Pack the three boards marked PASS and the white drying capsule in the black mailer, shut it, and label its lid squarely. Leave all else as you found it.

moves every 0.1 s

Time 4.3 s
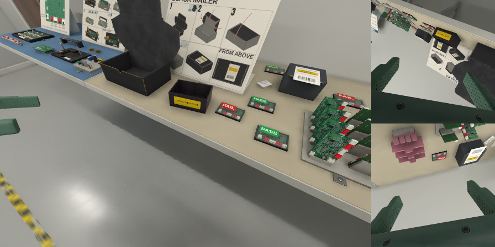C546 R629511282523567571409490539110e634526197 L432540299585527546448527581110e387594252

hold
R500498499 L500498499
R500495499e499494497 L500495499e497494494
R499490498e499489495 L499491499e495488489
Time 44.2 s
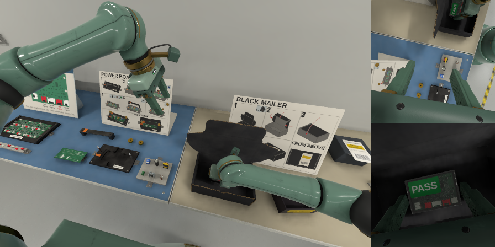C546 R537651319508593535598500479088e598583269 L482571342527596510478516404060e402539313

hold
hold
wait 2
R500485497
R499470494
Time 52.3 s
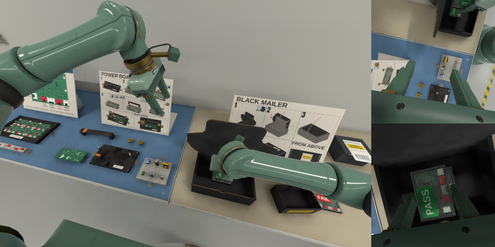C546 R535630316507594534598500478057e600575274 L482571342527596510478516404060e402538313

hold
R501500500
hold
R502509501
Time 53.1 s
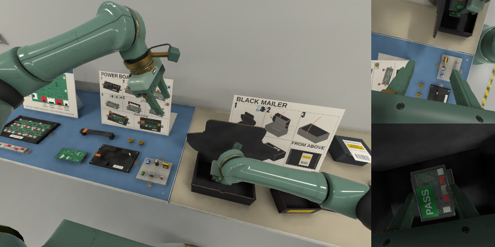C546 R537645319508594533598500478057e599580271 L482571342527596510478516404060e402539313

R501516502
R500508500501500500517
hold
hold
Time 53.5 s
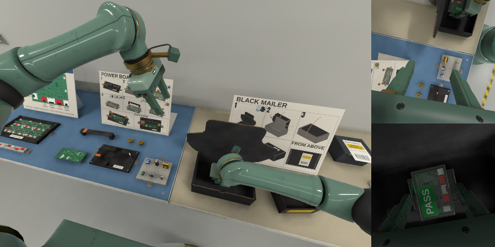C546 R537648319507594534598500478074e598582270 L482571342527596510478516404060e402539313

hold
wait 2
R499485497
R499470494500500500503
R501459492499499500500
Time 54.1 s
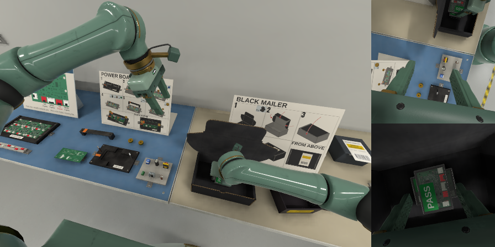C546 R537642318507594534598500478076e599580271 L482571342527596510478516404060e402539313

R507454491498496499505
R524460491497488497500
R541471492495481495506
R550478493494477495500
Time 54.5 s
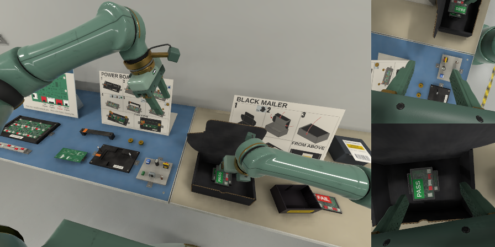C546 R547625314506595531600496495087e611570268 L482571342527596510478516404060e402539313

R553481494493475495500
R553482494493475495500
R553482493494475495500
R553482493494475496500
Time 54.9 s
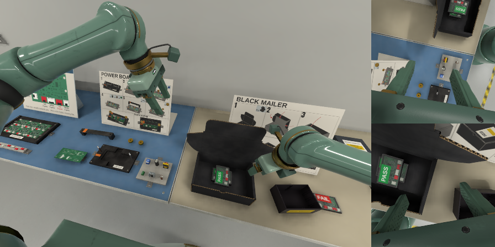C546 R570618312502597524594490533087e626560254 L482571342527596510478516404060e402539313

R553481494495475496503
R553482494495475497500
R549484494495477497500
R530490496497486498500
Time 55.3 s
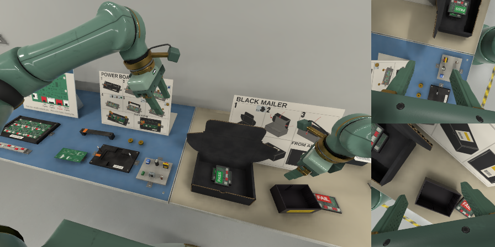C546 R592610309498599517575490565090e633551240 L482571342527596510478516404060e402539313

R510496499499495499500
hold
R499500500
hold
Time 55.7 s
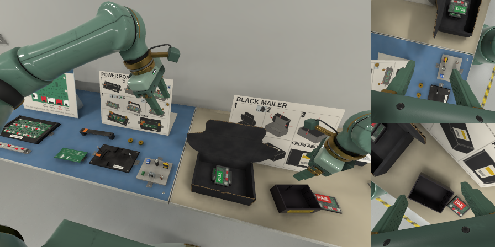C546 R595609309498599516572490569090e634551238 L482571342527596510478516404060e402539313

hold
B501498500
B505493500
B510485500
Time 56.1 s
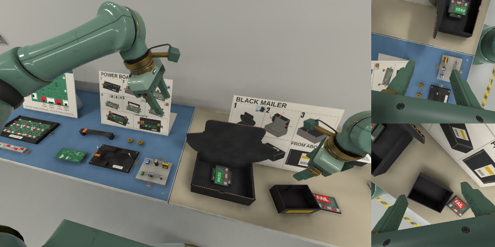C546 R595609309499599516572490569090e635551239 L482571342527596510478516404060e404539314

B514477501
B518471501
B522466501
B525462501
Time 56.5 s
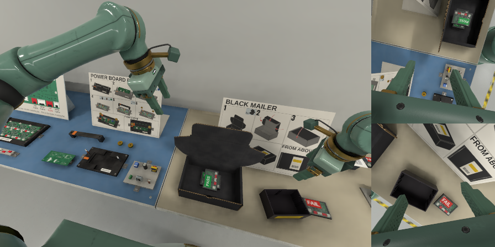C546 R595609309499599516572490569090e634551239 L482571342527596510478516404060e402539314

B526459501
B526458501
B526460500
B524462500
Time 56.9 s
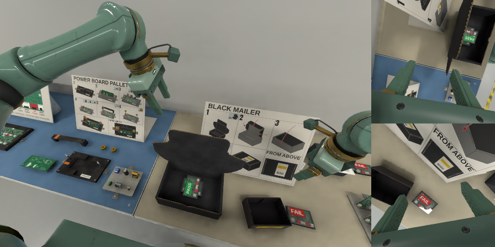C546 R595609309498599516572490569090e633551238 L482571342527596510478516404060e402539313

B522466501
B518472501
B514478500
B509485500
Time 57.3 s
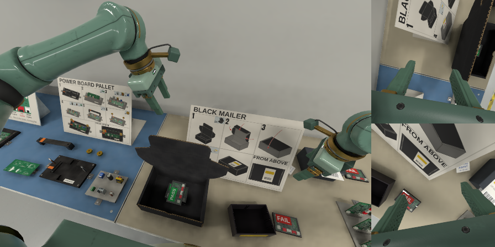C546 R595610309498599516572490569090e634551238 L482571342527596510478516404060e403539313

hold
hold
hold
hold
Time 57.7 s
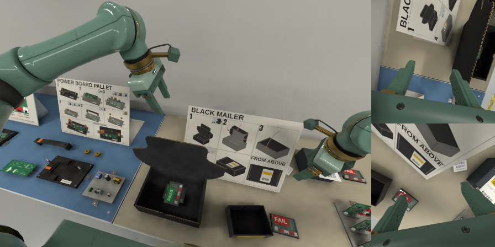C546 R595609309499599516572490569090e634551239 L482571342527596510478516404060e402539313

hold
hold
hold
hold
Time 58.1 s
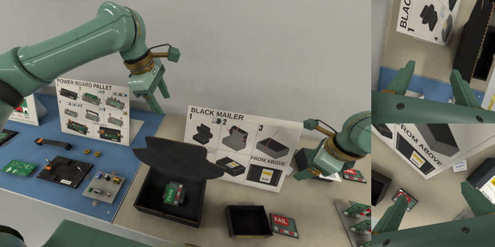C546 R595609309499599516572490569090e634551238 L482571342527596510478516404060e402539313

hold
hold
R513517503500486498500
R526533506501473496500
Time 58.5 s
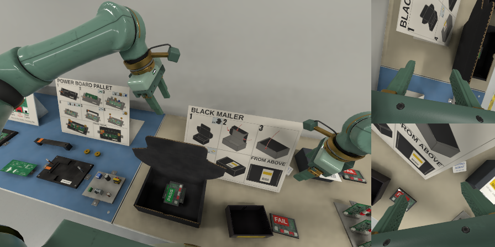C546 R597612310498599516566489574090e634552238 L482571342527596510478516404060e402539313

R535534509499472496500
R540527513497475498500
R540522518495477500500
R537521522494477501500
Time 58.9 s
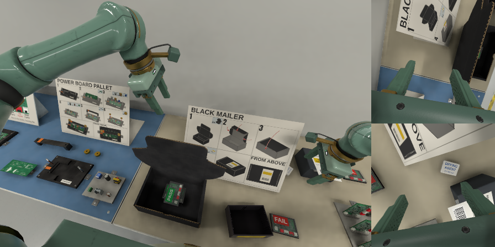C546 R613625316495599510532492594090e632557240 L482571342527596510478516404060e402539313

R525525528494473501500
R512530531495469502500
R501533527497473502500
R495532520499480501500
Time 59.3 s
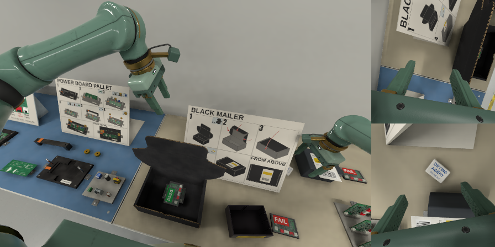C546 R619638328489599499491500600090e621565257 L482571342527596510478516404060e402539313

R496520510500489500500
hold
R500500500
hold
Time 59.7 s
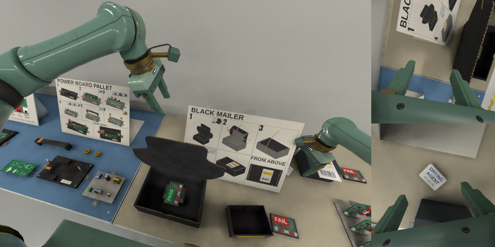C546 R618643330489599498481500598090e617568262 L482571342527596510478516404060e402539313

hold
hold
R495520500
R491538499
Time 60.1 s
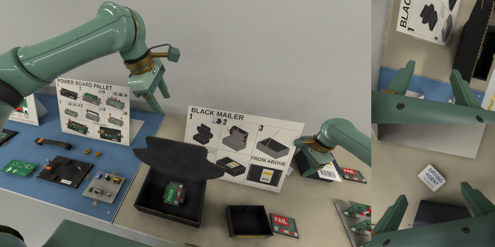C546 R618646331489599498482500598090e616569263 L482571342527596510478516404060e402539313

R491534498
R494519499
R497508499
hold
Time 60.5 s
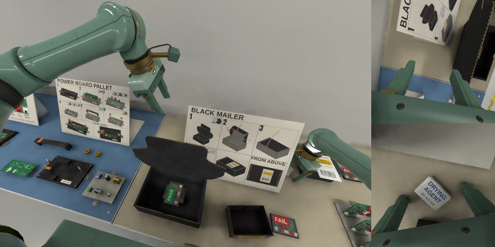C546 R615657330489599498482500598090e611574265 L482571342527596510478516404060e402539313

hold
R500500500500499500500
hold
R500500499500500500460
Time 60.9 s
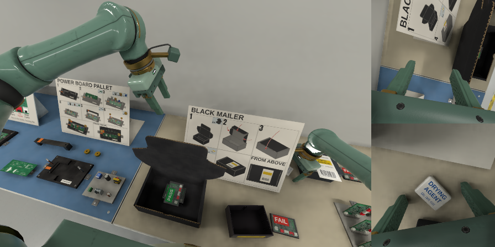C546 R615657330489599498481500598090e611574265 L482571342527596510478516404060e402539313

R500500499500500500460
R500500500500500500460
R500500500500500500469
hold
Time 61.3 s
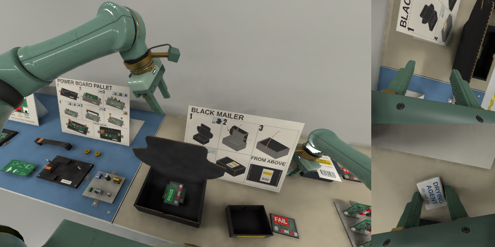C546 R615657330489599498481500598035e611574264 L482571342527596510478516404060e402539313

hold
hold
R500500500500500500492
hold
hold
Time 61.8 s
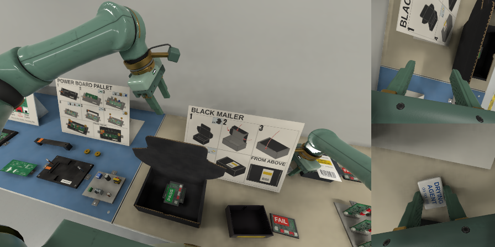C546 R615657330489599498481500598035e611574265 L482571342527596510478516404060e402539313

R499485500
R499471497500503500500
R499469481502519503500e533482467
R496475464505535506500
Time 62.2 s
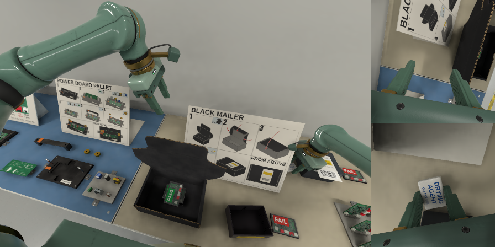C546 R615648327489599501493498600035e620570257 L482571342527596510478516404060e402539313

R493480455510538507500
R490483456514531506500
R487484467518515501500
R485486478520501496500
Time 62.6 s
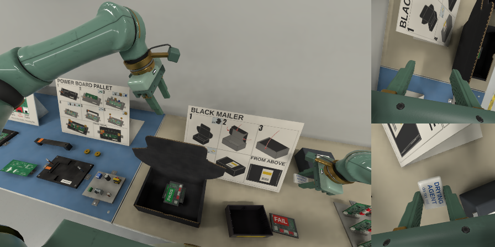C546 R611640310488596527535479591035e633561230 L482571342527596510478516404060e402539314

R485487485520493492500
R485488490520489490500
R479486493519488489500
R471484496515490490500
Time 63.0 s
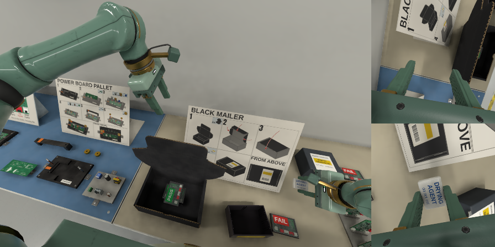C546 R605635305494586550521452585035e635556217 L482571342527596510478516404060e402539313

R460482503506498496500
R453482509495508503500
R451484513486517508500
R451485514480522510500e482528560
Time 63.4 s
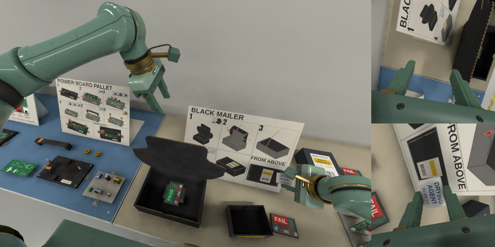C546 R584627308498587550527452584035e633564227 L482571342527596510478516404060e402539313

R453486514476524511500
R457487514475525510500
R459488514475525508500
R463488512477524506500
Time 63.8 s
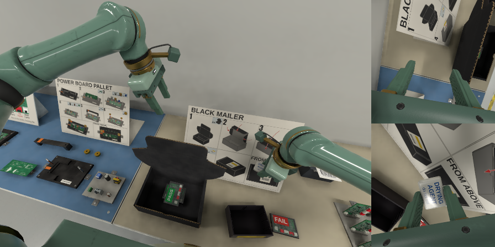C546 R565622313497599517562489578035e621570255 L482571342527596510478516404060e402539313

R478491507486515503500
R493496502495505501500
hold
hold
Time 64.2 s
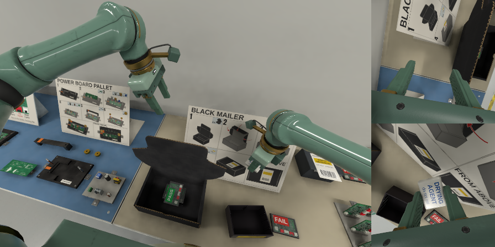C546 R560619315496600504572500569035e616567264 L482571342527596510478516404060e402539313

hold
R499500500
hold
R499500499
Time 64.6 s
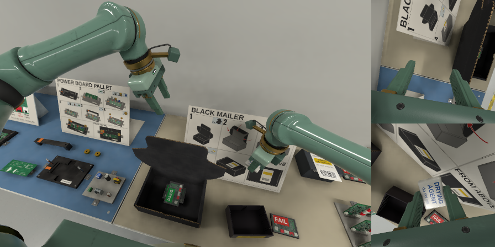C546 R560619315496600504572500570035e616568264 L482571342527596510478516404060e402539313

hold
hold
R500499500
hold
B498501500
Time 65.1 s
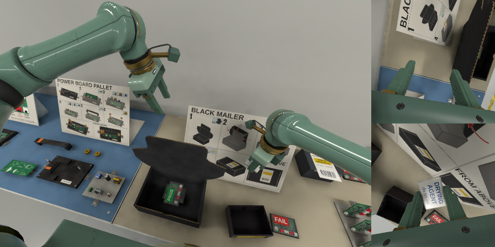C546 R560619315496600504572500570035e616568264 L482571342527596510478516404060e402539313

B493504500
B486509500
B478514500
B471518500
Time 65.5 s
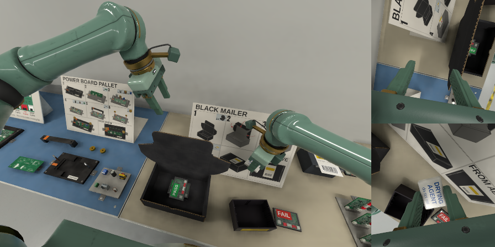C546 R560620315496600504572500570035e617568265 L482571342527596509478516404060e403539314

B466521500
B461524500
B457526500
B456527500
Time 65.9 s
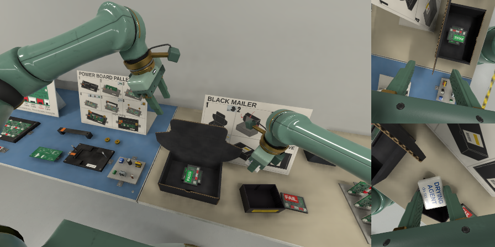C546 R560620315496600504572500570035e618568266 L482571342527596510478516404060e404539315

B455528500
B456527501
B458526501
B462524500
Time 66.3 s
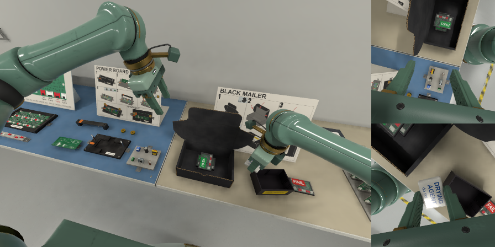C546 R560619315496600504572500570035e616568264 L482571342527596510478516404060e402539313

B467521500
B474516500
B481512500
B488508500
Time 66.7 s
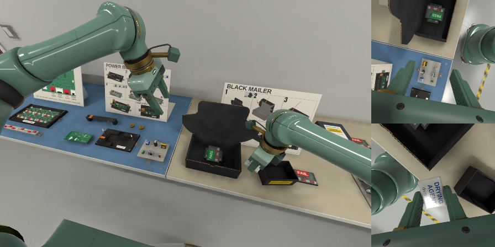C546 R560619315496600504572500570035e617568265 L482571342527596510478516404060e403539314

hold
hold
hold
hold
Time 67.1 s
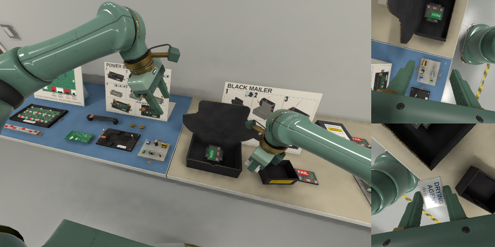C546 R560620315496600504572500570035e615568264 L482571342527596510478516404060e402539313

hold
hold
hold
R498501502500502500500
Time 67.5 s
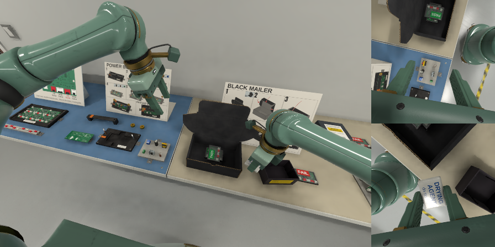C546 R560620315496600504572500569035e616568264 L482571342527596510478516404060e402539313

R485504515501515500500
R470507530501529500500
R463509537502535500500
R463510538503536500500
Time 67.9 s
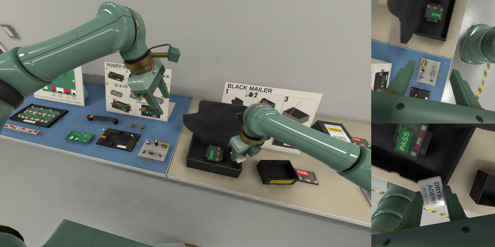C546 R547623328499600506594499534035e605569274 L482571342527596510478516404060e403539313

R464510536503537501500
R465510535503536501500
R470515530503530501500
R476518524504523501500
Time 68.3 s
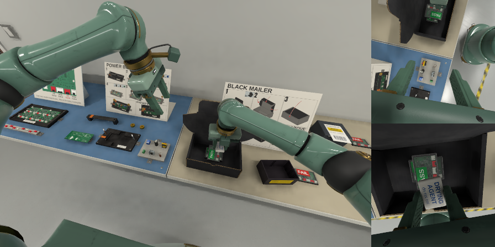C546 R533629342502600508599499485035e586570285 L482571342527596510478516404060e403539313

R487512513503513501500
R496504504
R500500500501501500500
hold
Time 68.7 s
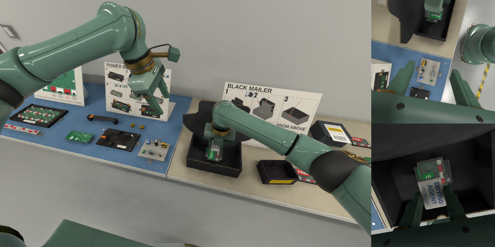C546 R531631344502599511598500478035e580571286 L482571342527596510478516404060e402539313

hold
R504514504
R509529508
R508532509
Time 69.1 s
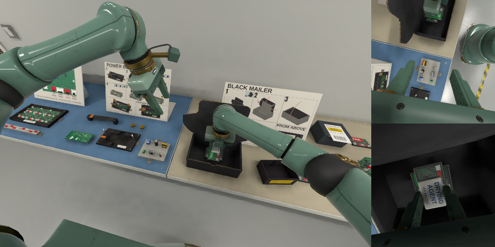C546 R533638346502599510597500478035e579573286 L482571342527596510478516404060e402539313

R505527507
R502519504
R500512501500499500517
R500505500
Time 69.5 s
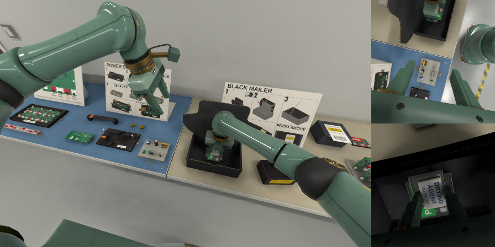C546 R534647348502599510598500478050e575577285 L482571342527596510478516404060e402539313

hold
hold
hold
hold
R500488497 L518504511
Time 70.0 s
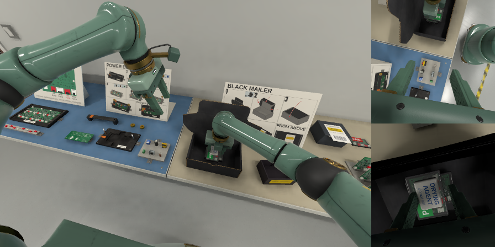C546 R534646348502599510598500478052e575577285 L483571343527596510478516404060e402539313

R499474494 L537509522
R502462492501496500500 L545511526
R506456487502489501497 L545511526
R514455482504475502500 L544510525
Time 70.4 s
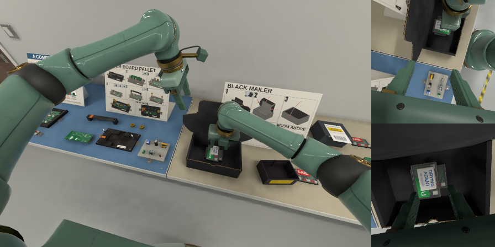C546 R535629343499599513600502491049e584572284 L501576354526596509478515404060e420541321

R523459479505463503500 L544510525501500499500
R531462481505460504500 L545511526
R535464484505461504500 L542510525
R537465488504464504500 L526506515
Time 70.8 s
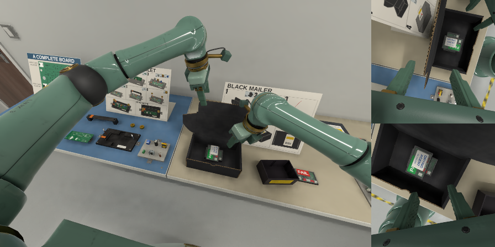C546 R549613336484597518588506547049e605568275 L519581365526596508478514404060e442543323

R539466492504467504500
R540467497504469505500 L499499500
R541472504504469506500
R541482516505469506500
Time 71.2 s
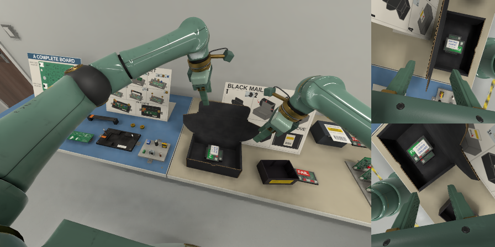C546 R565602336471595514561507579049e616563266 L520581365527596509478516404060e445543324

R539492528506471505500
R532502537507474504500
R524508539507479503500
R512507525505488502500
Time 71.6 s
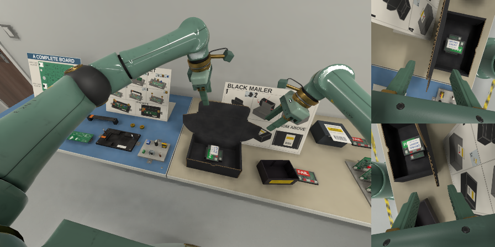C546 R579602352458591508523502597049e609562274 L520581365527596510478516404060e444543323

R504503508
R501500500
hold
hold
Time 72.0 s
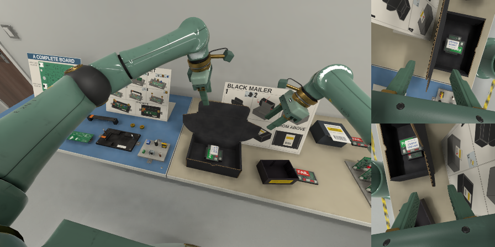C546 R580602353458590509522500598049e607561276 L520581366527596510478516404060e444543324

hold
hold
L500499500
hold
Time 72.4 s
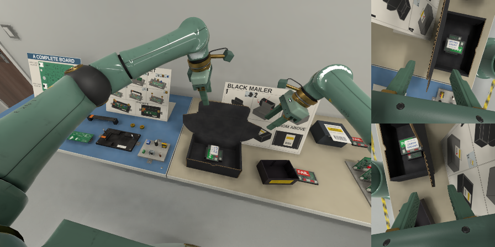C546 R580602353459591509522500598049e607562276 L520581366527596509478516404060e445543323

hold
hold
R492514501 L503516498
R484528503 L507531497
R486528503 L507531499
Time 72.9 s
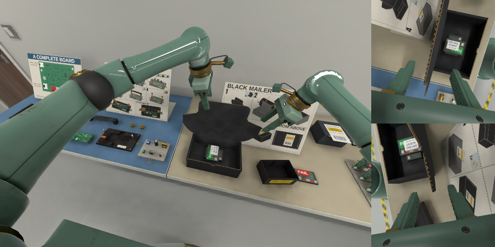C546 R576609354458591509522500598049e605565276 L521587365527596509478516404060e445547323

R491518502500500500460 L505520501500500500460
R496508500500500500460 L503509500500500500460
R498501499500500500465 L501502499500500500460
L499499499500500499480
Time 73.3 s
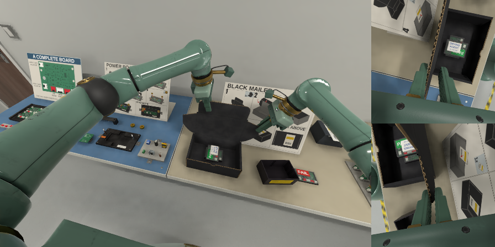C546 R574613354458591509522501598003e603567277 L523593366527596509478515404015e447550323

hold
R500500500
R500500500500500500500 L500500499502500500500
L499501497510500498500
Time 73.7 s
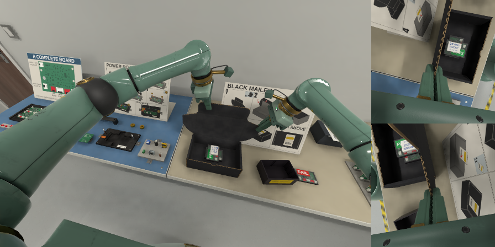C546 R574614354459591509522500598002e603567277 L522593365527596510478516404002e446550323

L498502494519500496500
L497503492522500495500
L497504492522501495500
L498504493522501495500
